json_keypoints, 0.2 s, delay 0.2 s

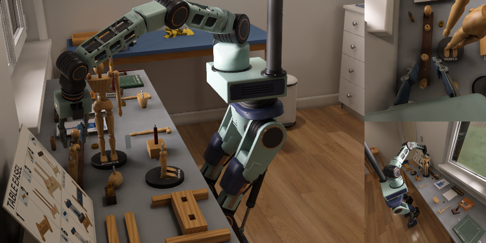R 621 257 131, 10 -40 -91, -97 -26 1, 45. Base. Camera 561 1679 723, -18 -91 -37, -98 21 -5
{"arm": {"points": [608.5, 305.3, 240.0, 652.2, 265.3, 130.7, 589.3, 248.5, 131.1]}, "base": [0.0, 0.0, 0.000]}

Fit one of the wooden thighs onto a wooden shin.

{"arm": {"points": [610.5, 302.1, 232.9, 654.8, 262.2, 123.8, 591.9, 245.3, 123.9]}, "base": [0.0, -0.1, 0.000]}
